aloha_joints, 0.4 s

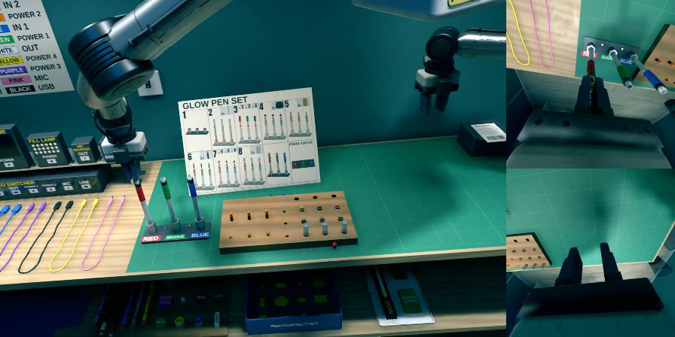R joints -25 32 -19 125 18 -89 55, 210 -260 249, 0 0 -100, -39 -92 0, 32. L joints 36 57 -68 64 74 -56 -21, 448 530 217, 0 0 -100, -46 -89 0, 7. Torso joints 704. Base. Camera -465 608 770, 75 -34 -56, -47 -88 -9
[0.621, 0.988, -1.190, 1.122, 1.292, -0.971, -0.358, 0.07, -0.443, 0.551, -0.325, 2.182, 0.316, -1.557, 0.952, 0.34, 0.704, 0.000, 0.000, 0.000]

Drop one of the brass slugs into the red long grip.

[0.619, 0.979, -1.191, 1.110, 1.290, -0.965, -0.361, 0.04, -0.443, 0.551, -0.325, 2.182, 0.316, -1.557, 0.952, 0.34, 0.704, 0.000, 0.000, 0.000]
